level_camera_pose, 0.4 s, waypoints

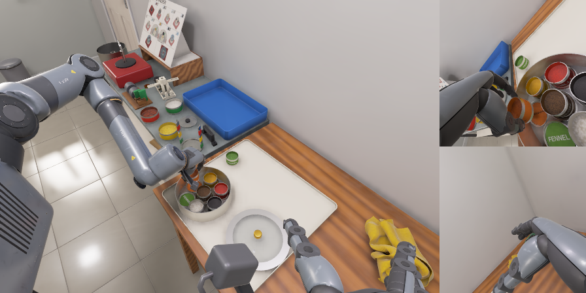R 127 283 122, 30 43 85, 94 1 -34, 96, tips 17 -13 122, 29 106 123, 6 107 125, -18 107 121. L -128 653 542, -22 96 19, -55 4 -83, 27, tips 16 -16 124, 26 -74 125, 6 -44 64, -13 -42 57. Base. Camera 1543, -4 70 71, 100 5 0
R532571280530543585594501466096t500500500i500500500m500500500r500500500 L468663386478596519445504417027t500500500i500500500m500500500r500500500 B500500500

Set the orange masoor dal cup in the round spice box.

L468673385478596519445504417012t501499500i500501500r500499499
